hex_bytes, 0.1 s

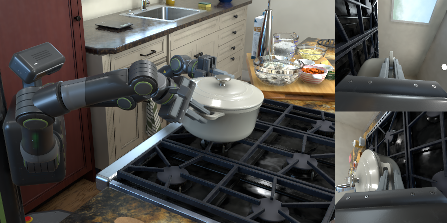R 94 446 956, 72 62 31, -35 71 -61, 13. L 204 448 1238, 74 4 -67, 3 -100 -2, 11. Camera 623, 0 41 91, 100 0 0

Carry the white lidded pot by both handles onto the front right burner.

81D8107BF8277F27E8FF97C082F7ED7F97BA814FFA
